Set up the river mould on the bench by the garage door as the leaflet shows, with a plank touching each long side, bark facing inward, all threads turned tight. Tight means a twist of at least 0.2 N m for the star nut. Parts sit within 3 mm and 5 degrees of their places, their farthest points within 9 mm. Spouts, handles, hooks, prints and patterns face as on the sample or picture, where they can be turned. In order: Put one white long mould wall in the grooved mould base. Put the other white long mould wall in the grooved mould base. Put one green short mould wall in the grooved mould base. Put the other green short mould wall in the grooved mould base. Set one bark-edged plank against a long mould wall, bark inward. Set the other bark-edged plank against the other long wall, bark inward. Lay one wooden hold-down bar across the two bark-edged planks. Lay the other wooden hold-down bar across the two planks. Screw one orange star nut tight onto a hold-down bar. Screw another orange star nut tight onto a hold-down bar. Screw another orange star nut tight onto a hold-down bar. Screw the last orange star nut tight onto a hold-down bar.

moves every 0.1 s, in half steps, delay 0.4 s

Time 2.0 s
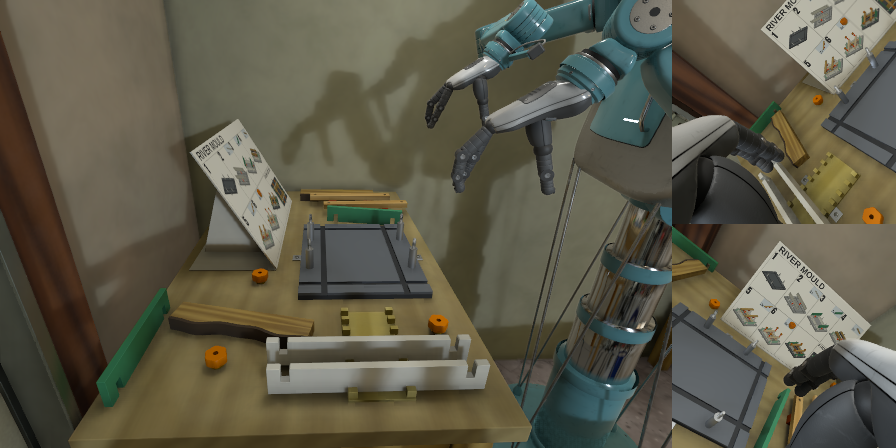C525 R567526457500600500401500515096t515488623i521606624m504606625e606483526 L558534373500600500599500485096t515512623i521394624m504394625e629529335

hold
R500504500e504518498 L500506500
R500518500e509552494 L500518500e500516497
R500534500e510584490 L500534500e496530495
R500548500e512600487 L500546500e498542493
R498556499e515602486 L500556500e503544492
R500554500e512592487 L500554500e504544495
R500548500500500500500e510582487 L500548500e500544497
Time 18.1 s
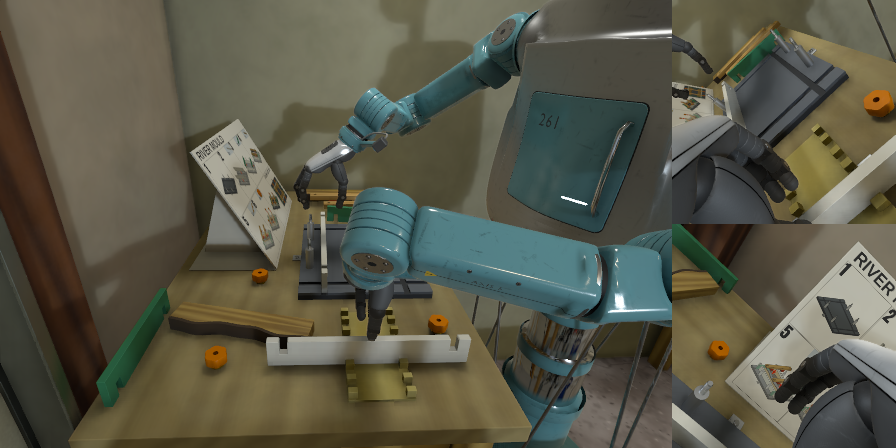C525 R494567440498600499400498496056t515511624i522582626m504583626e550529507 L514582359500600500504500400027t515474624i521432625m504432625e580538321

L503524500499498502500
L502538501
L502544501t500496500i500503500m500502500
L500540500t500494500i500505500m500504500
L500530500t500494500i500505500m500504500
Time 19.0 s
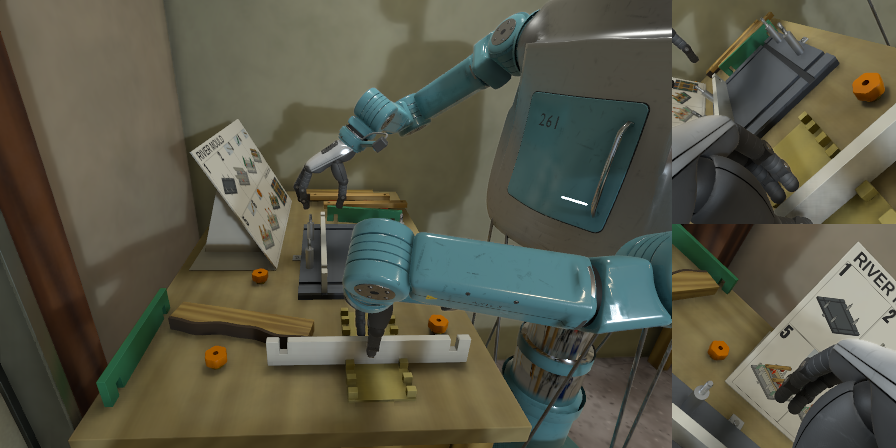C525 R494567440498600499400498496056t515511624i522582626m504583626e550529507 L514592359500600500505500400020t515470625i521435625m504435625e581540323

Lt500499500i500506500m500504500
Li500500499m500505500
Lt500494498i500504498m500500499
Lt501485495i499507497m500501498
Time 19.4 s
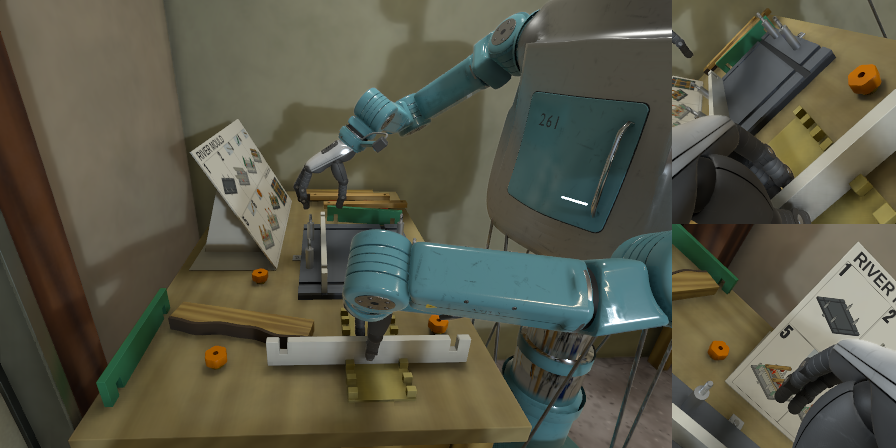C525 R494567440498600499400498496056t515511624i522582626m504583626e550529507 L514594359500600500505500400010t515465625i521441626m504439625e581540324

Lt502479493i499512496m500503498
L500498500t502480493i499513496m500505498
L500488500m500506498
L500476500i499514495
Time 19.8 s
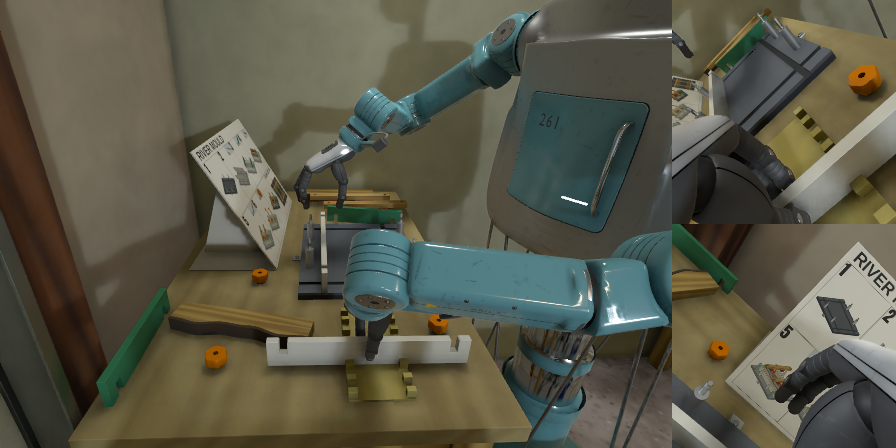C525 R494567440498600499400498496056t515511624i522582626m504583626e550529507 L514594359500600500505500400008t515465625i521442625m504441625e581540324

L500456500
L500440500
L498422499
L500412500
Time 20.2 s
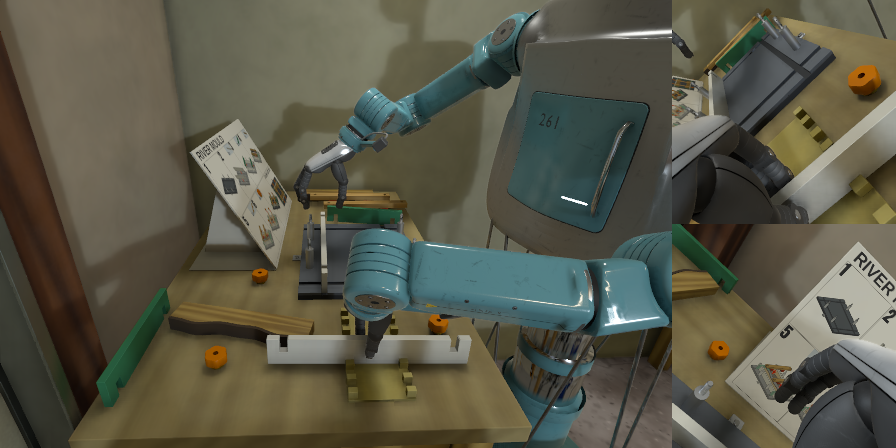C525 R493567440498600499400498496056t515511624i522582626m504583626e550529507 L514592359500600500505500400006t515462624i521442626m504441625e581540323

L500412500
L500422500
L500444500
L500464500
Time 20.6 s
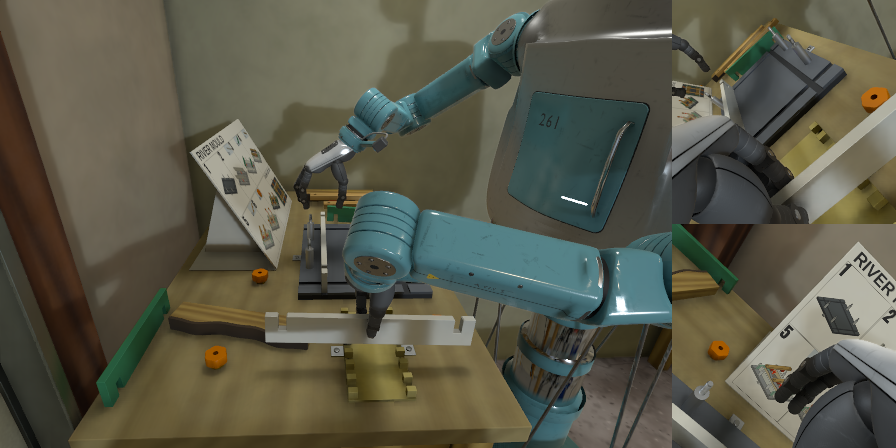C525 R494567440498600499400498496056t515511624i522582626m504583626e550529507 L514579359499600500505500400006t515463624i521442626m504441625e580537320

L500484500
L500494500
hold
hold
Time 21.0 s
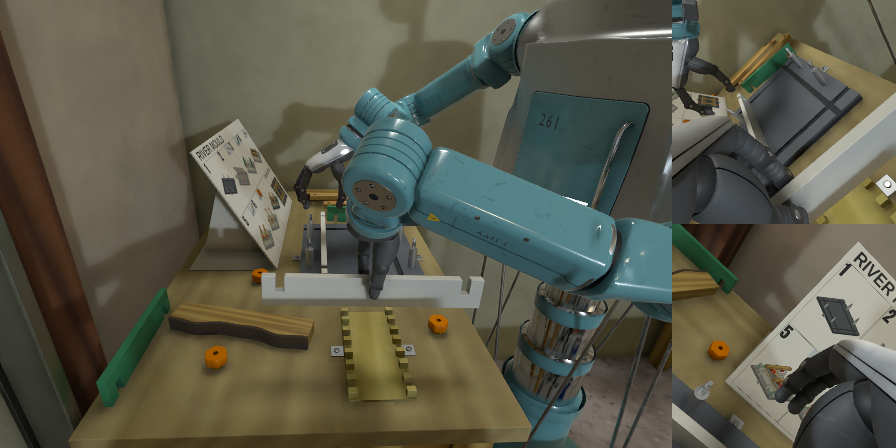C525 R494567440498600499400498496056t515511624i522582626m504583626e550529507 L514565359499600500505500400006t515463624i521442626m504441625e578534318

B500500498
B499501491
B499502482
B500503473
B500504464
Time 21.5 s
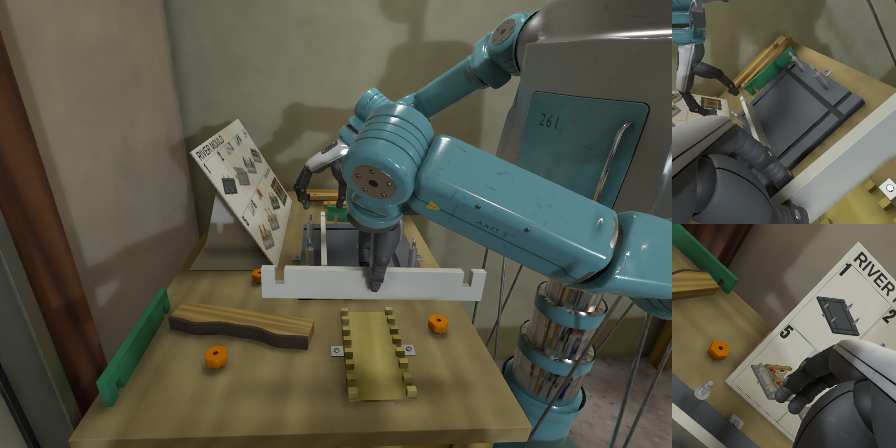C525 R494567440498600499400498496056t515511624i522582626m504583626e550529508 L514563359500600500505500400006t515463624i521442626m504441625e578534318

B499505455
B499505448
B499506441
B499507435
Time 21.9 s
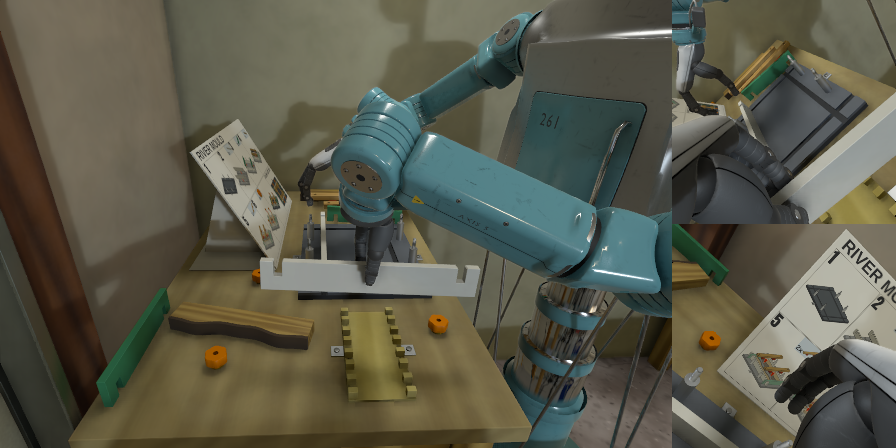C525 R496567447498600499400498502056t515511624i522582626m504583626e559529512 L512563365500600500499500400006t515463624i521442626m504441625e571534321

B499508429
B499508425
B499508422
B499508420
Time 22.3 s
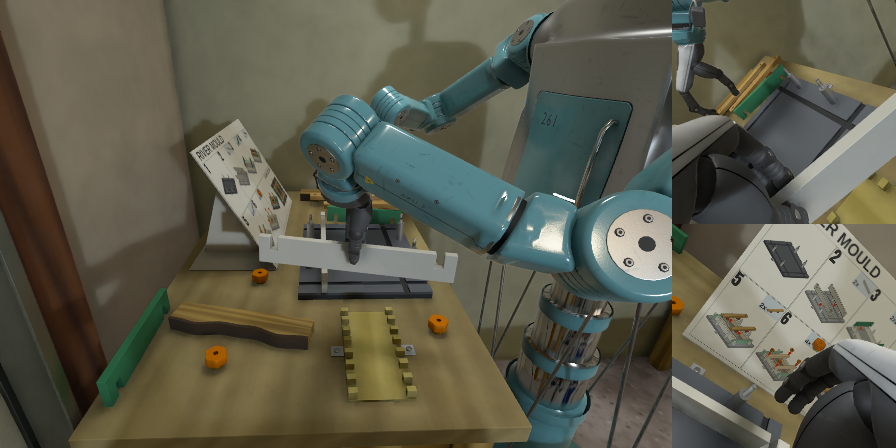C525 R505567465498600499402498519056t515511624i522582626m504583626e579529519 L507563382500600500482500402006t515463624i521442626m504441625e558533329

B499509419
B499509419
L500498500 B500509420
B500508423
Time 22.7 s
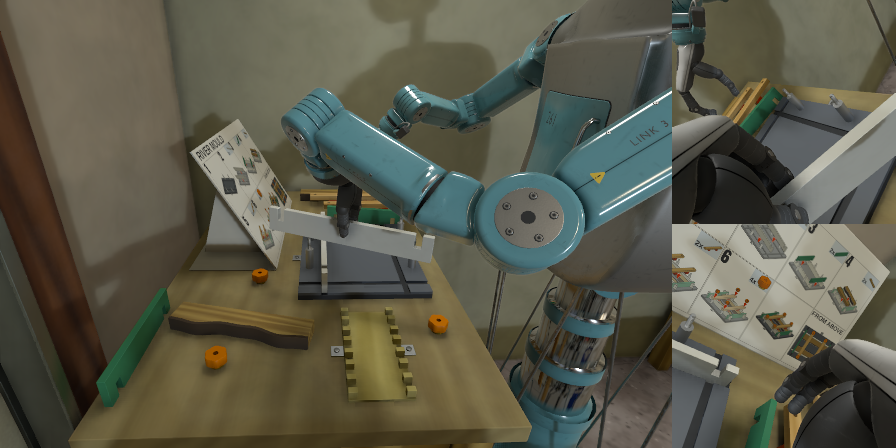C525 R523567487498600500409498541056t515511624i522582626m504583626e607529523 L506563406500600500460500408006t515463624i521442626m504441625e542533343

B499507426
B499507431
B499507436
B499506442
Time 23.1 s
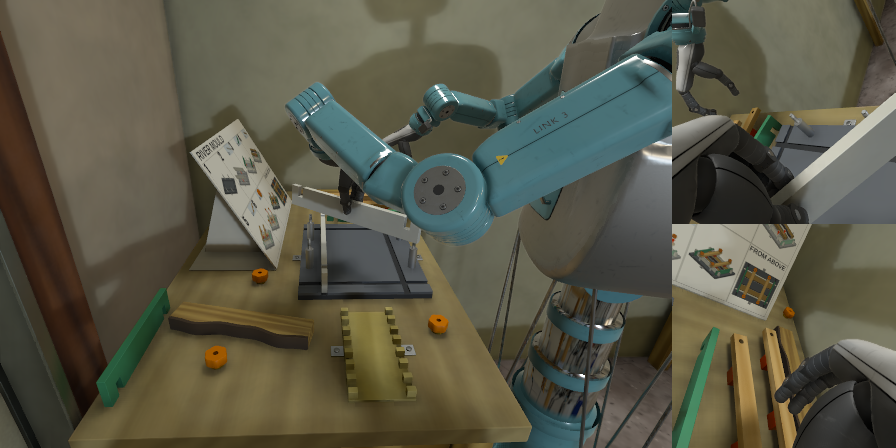C525 R546567506498600500421498562056t515511624i522582626m504583626e637529520 L510563431500600500439500421006t515463624i521442626m504441625e530533361

B499505449
B499505458
B500504466
B500503475
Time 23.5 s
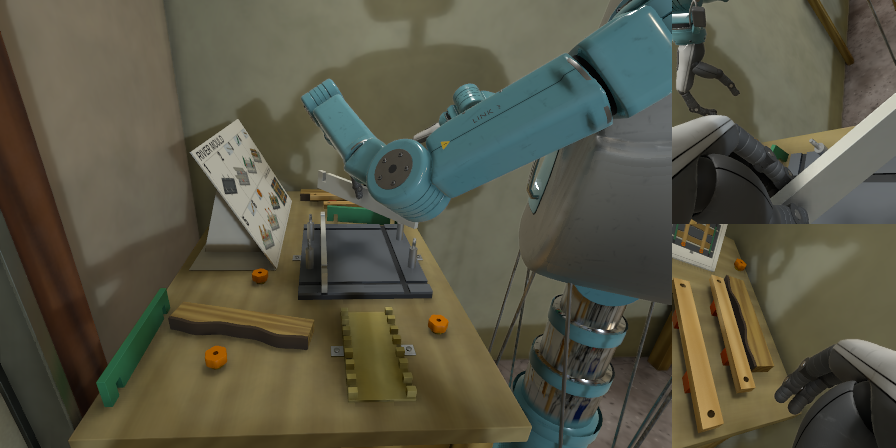C525 R569567517498600501436498576056t515511624i522582626m504583626e660529512 L518563451500600500424500435006t515463624i521442626m504441625e524533378

B500501484
B500500493
hold
hold
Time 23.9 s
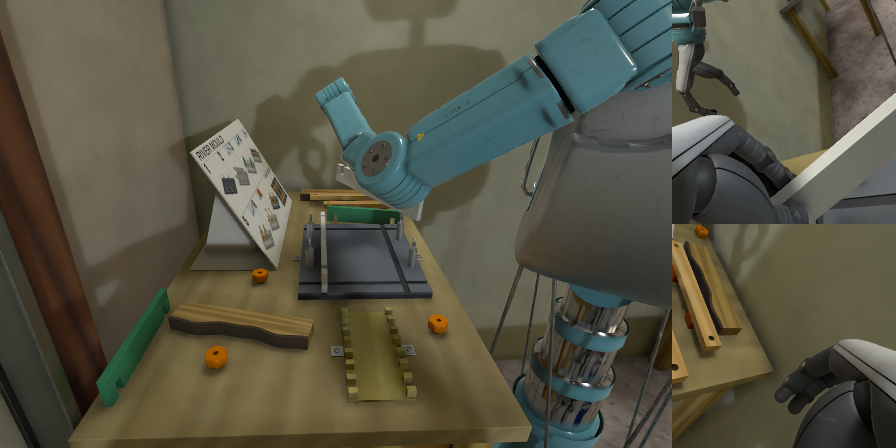C525 R583567521498600501445498584056t515511624i522582626m504583626e671529506 L525563462500600500417500445006t515463624i521442626m504441625e522533387

L500502493502504497500
L505504484503510492500
L511512468505520486500
L513518455509528482500
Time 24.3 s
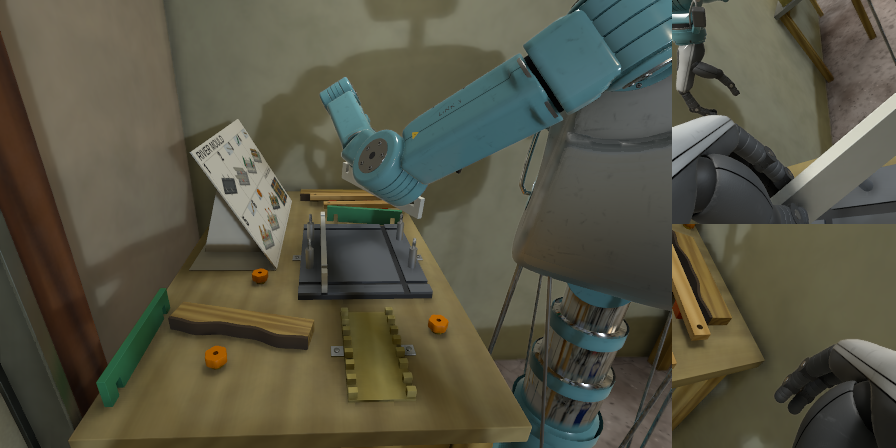C525 R586567521498600501447498585056t515511624i522582626m504583626e673529506 L526563464500600500416500446006t515463624i521442626m504441625e522533388

L515526446508534476500
L516534442507538473500e498510476
L517556443505538474500e497506480
L515576446503536475500
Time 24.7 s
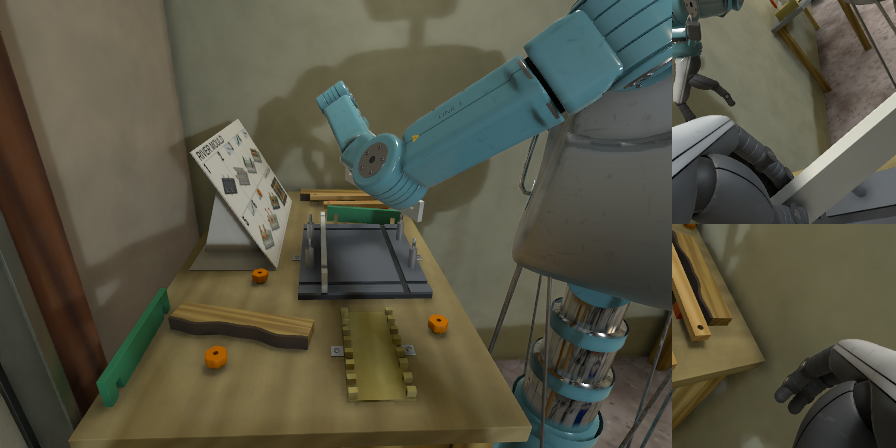C525 R586567521498600501447498585056t515511624i522582626m504583626e673529506 L528565459507600503411507455006t515463624i521442626m504441625e522536384

L512578457501528478500
L509570472501520486500
L506552485500512493500
L503534492t502483494m501506497
